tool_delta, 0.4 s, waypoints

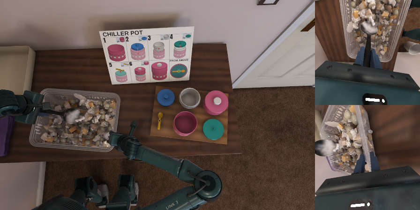R -205 957 120, -52 77 38, 81 58 -6, 16. L -451 797 192, 6 99 11, -24 12 -96, 19. Base. Camera 1904, 0 97 26, 100 0 0

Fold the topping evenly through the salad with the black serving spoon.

R500499500500501500484 L511497542483500478491 B500500500
